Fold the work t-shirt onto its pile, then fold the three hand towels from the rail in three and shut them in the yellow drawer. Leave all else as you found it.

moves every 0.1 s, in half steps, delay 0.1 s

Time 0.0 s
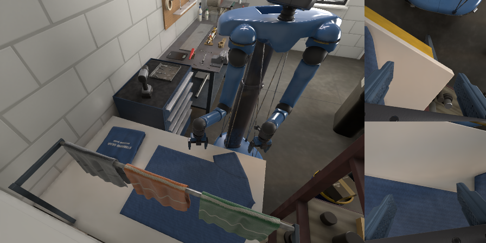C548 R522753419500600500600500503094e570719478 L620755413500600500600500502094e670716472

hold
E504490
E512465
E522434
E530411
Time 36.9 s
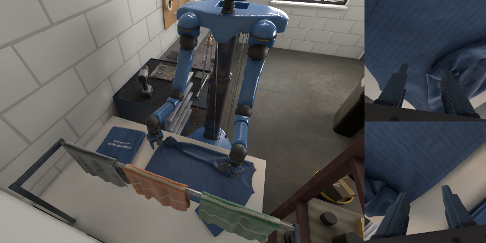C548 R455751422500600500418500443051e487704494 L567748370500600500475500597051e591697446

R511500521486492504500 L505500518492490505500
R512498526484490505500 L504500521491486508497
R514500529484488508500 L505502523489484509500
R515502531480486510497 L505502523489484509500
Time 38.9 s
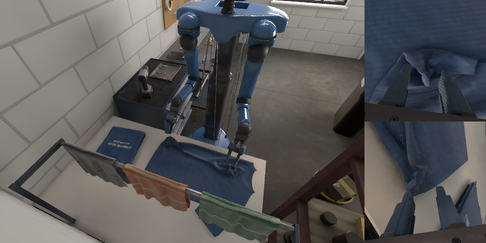C548 R471757453473563428470423444035e521715566 L573756393471583452419506559045e608719497

R510516515486494511500 L505512511495490510500
R509514514488496510497 L504510510495492510500
R506512513489498509500 L504510507496494509500
R505512511493498507500 L503510505497494507500
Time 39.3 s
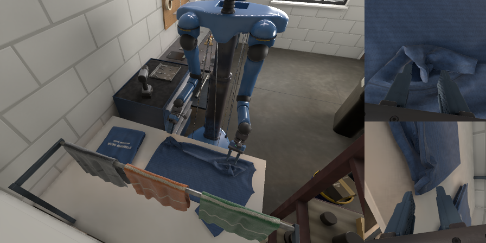C548 R472761457470553421479415451035e524712573 L574759395468578447415502553042e610720504

R503508505496498505500 L502506503498496504500
R501502502 L501502502
hold
hold
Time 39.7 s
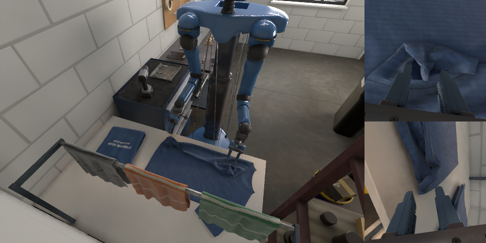C548 R473762458470550419482413453032e526711574 L575760396467577445414500551042e610719506

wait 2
R499502498 L500504500
R498508494500500500503 L499508498500500500497
R497512492 L498512497
R496512490500500500504 L498512497
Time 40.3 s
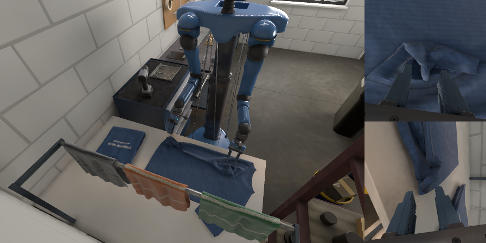C548 R473763457470550419482413453032e525712574 L575761396467577445414500551042e610719506

R495512489 L498512497
R495512489 L498514497500500500496
R496508486 L498512497
R495504484 L498510497
